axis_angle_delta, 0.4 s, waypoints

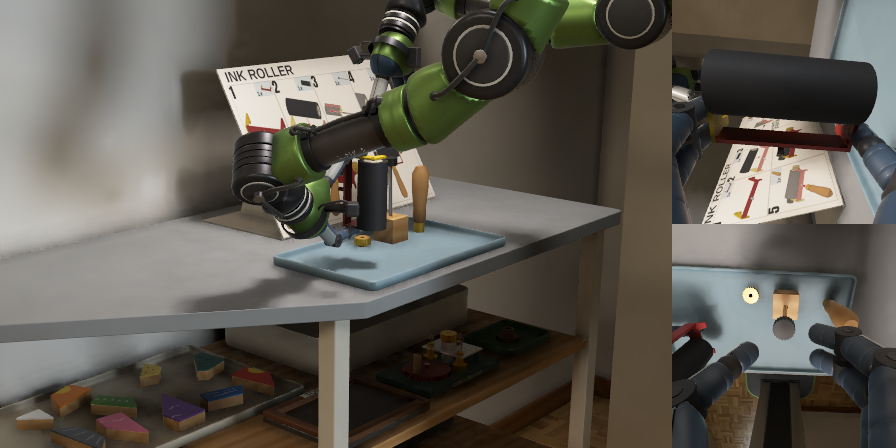R 604 1 183, 0 0 -100, 14 -99 0, 39, tips 0 -29 145, 12 27 146, -12 28 147. L 560 146 114, 14 -99 -1, 1 1 -100, 102, tips 0 59 145, 12 -60 147, -12 -60 147. Base. Camera -484 1368 473, 64 -73 -25, -75 -66 1

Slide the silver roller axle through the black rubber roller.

right position: 0.1 0.1 -4.1; rotation: 0.10 -0.95 -0.30 0.2; gripper: 3.9; thumb: 0.0 0.0 -0.1; index: 0.0 0.0 0.0; middle: 0.0 -0.1 -0.1
left position: 0.0 0.0 0.1; rotation: -0.69 0.72 -0.05 0.1; gripper: 8.7; thumb: 0.0 -2.7 0.0; index: 0.0 2.2 0.1; middle: 0.0 2.2 0.1
base: 0.0 0.0 0.0
